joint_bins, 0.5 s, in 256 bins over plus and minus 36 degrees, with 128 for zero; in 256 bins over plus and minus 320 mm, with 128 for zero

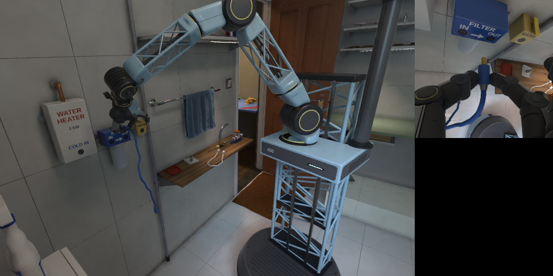R joints 28 31 7 92 125 -62 -12, 672 -456 1193, -14 -67 -73, -92 -19 35, 12, tips 0 -19 175, 30 96 176, 0 17 177, -30 94 176. Torso joints 566. Base. Camera 914 478 1467, -55 -75 -36, -80 60 -4

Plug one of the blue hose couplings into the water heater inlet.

117 163 130 81 124 129 144 0 128 128 128 128 128 128 128 128 128 128 128 128 128 128 128 128
